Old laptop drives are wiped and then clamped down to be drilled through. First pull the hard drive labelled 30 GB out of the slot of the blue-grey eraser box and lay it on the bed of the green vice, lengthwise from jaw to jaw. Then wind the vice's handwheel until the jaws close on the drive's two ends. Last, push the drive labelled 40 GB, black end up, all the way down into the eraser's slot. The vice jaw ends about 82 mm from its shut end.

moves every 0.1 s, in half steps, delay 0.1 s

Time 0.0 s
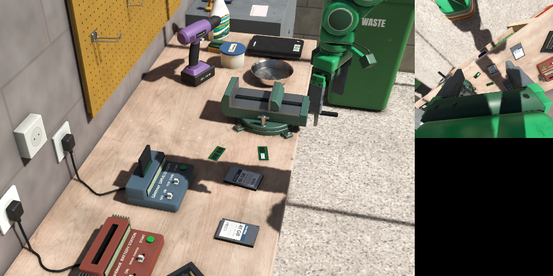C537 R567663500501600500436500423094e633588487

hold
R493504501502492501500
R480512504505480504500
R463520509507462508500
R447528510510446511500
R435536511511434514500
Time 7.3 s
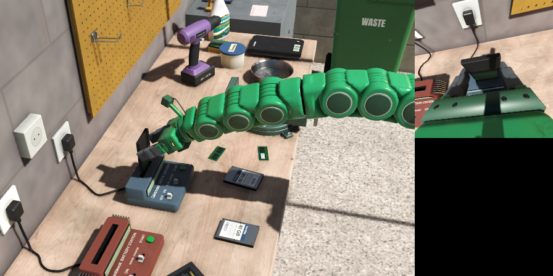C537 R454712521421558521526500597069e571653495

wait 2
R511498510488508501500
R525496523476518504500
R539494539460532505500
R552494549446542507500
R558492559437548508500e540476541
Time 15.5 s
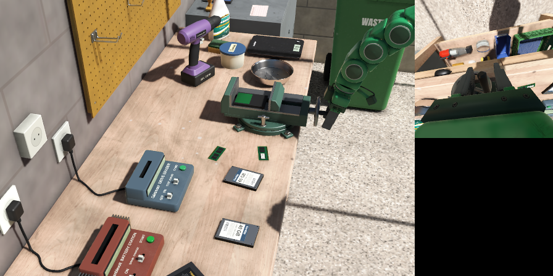C537 R591735580475597506475500403044e659629558

hold
hold
hold
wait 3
R502486510e512502503
R505474522
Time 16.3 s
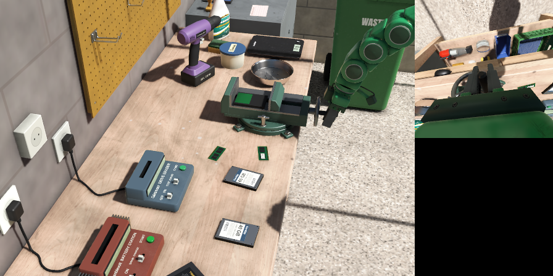C537 R591735580475597506475500403019e659629558

R513470548502500501497
R518476569
R521504577
R518530570
R514554553
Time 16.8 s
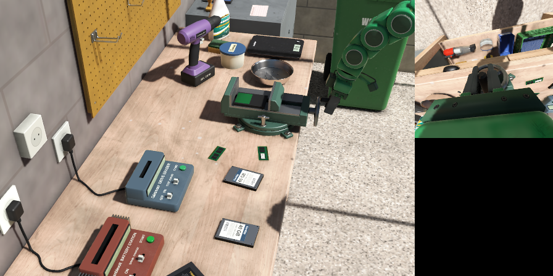C537 R595731593475597506475500403019e664631563

R509572528
R501578498
R493568472
R486554447
R481530429500500500508
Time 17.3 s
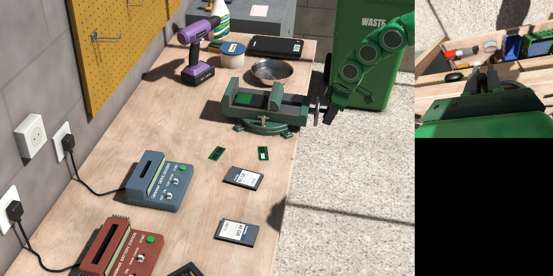C537 R596749598475597507475500403019e661642568

R480500422e480480468
R482470427500500500507
R486446445
R493430468
R499422497
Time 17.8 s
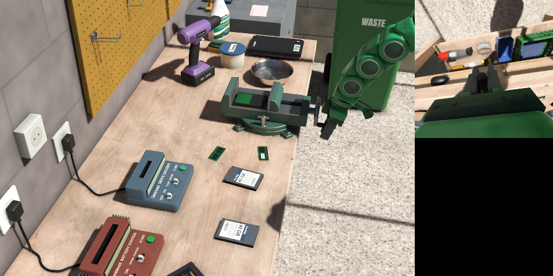C537 R591747580475597507475500403019e656636560

R505424522
R513444548
R517464568
R520494578
R518524573
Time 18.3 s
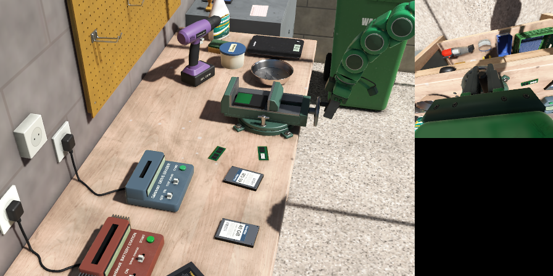C537 R593730588475597506475500403019e663629560

R516550559
R511570538
R503578508e488550521
R495574482
R487558454
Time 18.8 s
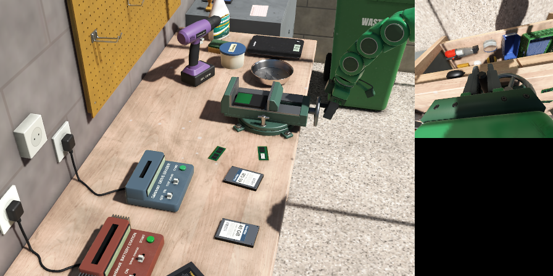C537 R596744600475597506475500403019e663641568

R483540434
R479510423
R481480423
R484452439
R489434457
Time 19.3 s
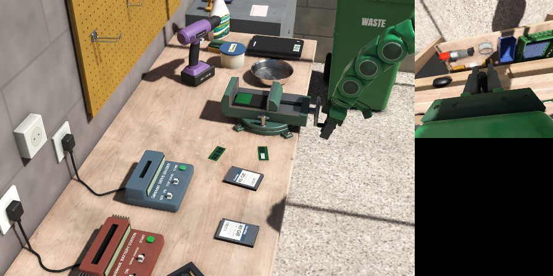C537 R592750584475597507475501403019e656639563

R497424488
R502424514
R511438543
R515456562
R520484578
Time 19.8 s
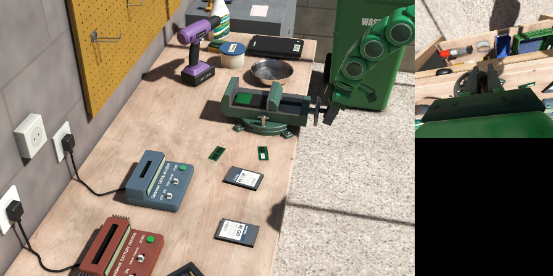C537 R592733582475597506475500403019e661629558

R519514576
R517544566e503546535
R512566545
R506578516
R499576488
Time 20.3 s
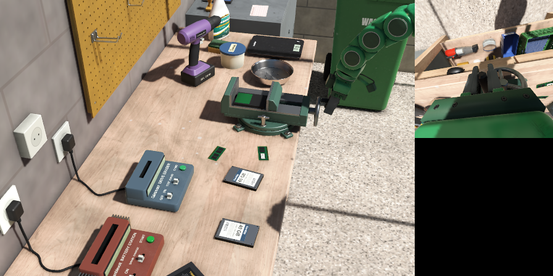C537 R596738600475597506475500403019e664638567

R490564460
R484548437
R478516421
R480486417
R483454434
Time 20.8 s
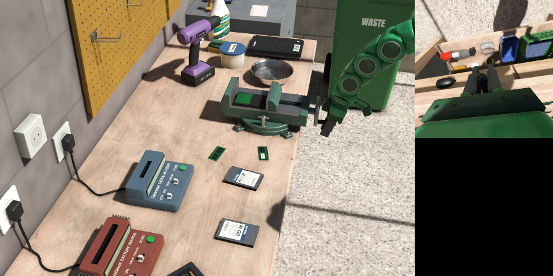C537 R593753589475597507475500403019e657643566

R489438453
R496424480e526460477
R501420507
R508434535
R514450555
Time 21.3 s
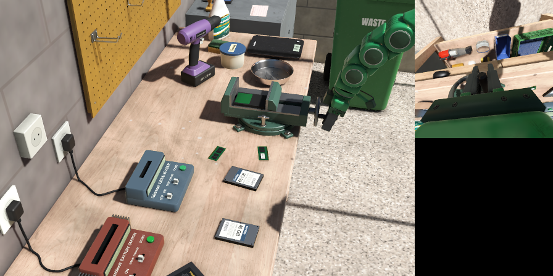C537 R591736580475597506475500403019e660631558

R520476574
R520508578
R518536570
R514560551
R506576525
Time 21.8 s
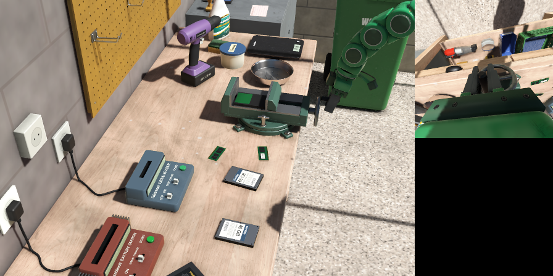C537 R596733597475597506475499403019e665635565

R501580498
R493568468
R485554444e478518494
R480526426
R478498421
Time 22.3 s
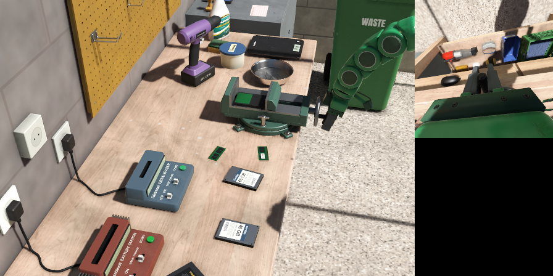C537 R595751594475597506475500403019e660644568

R482468430
R486444445
R494428471
R499422497
R507430528
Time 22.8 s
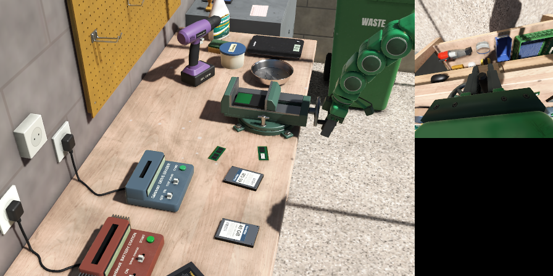C537 R591742579475597507475500403019e658634559

R512444550
R518468570
R520496578
R520528574
R516552559
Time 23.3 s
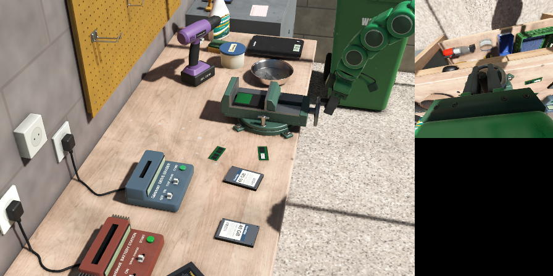C537 R594730592475597506475499403019e664632562

R509570533
R501578507
R494572475
R489558453
R486536445
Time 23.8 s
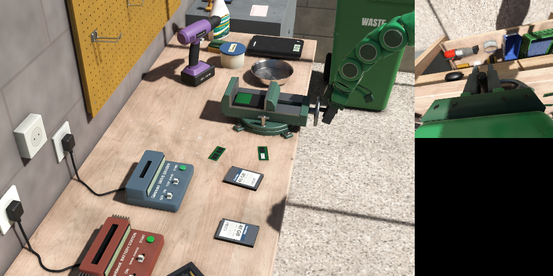C537 R596747599475597507475500403019e662643568

R490510455
R495500473
hold
hold
hold
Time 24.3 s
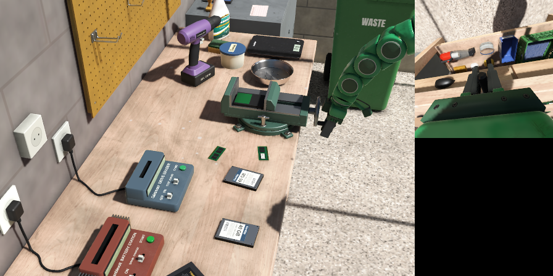C537 R594753590475597506475500403019e658643566

R496496485
R491492467
R487474452
R487454447
R490436464
